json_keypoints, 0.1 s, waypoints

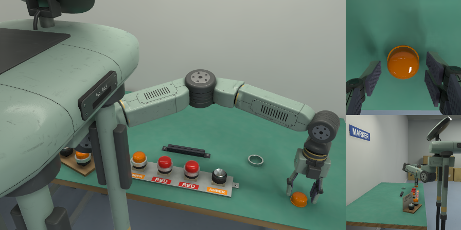R 349 -632 40, 0 0 -100, 0 -100 0, 59. Base. Camera -377 -400 716, 83 20 -52, 24 -97 1
{"arm": {"points": [348.5, -632.8, 160.1, 348.7, -592.7, 40.3, 348.5, -671.9, 39.9]}, "base": [0.0, 0.0, 0.000]}

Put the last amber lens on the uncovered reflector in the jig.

{"arm": {"points": [348.1, -632.2, 147.2, 349.0, -592.6, 27.2, 348.6, -671.8, 27.2]}, "base": [0.2, 0.0, 0.000]}
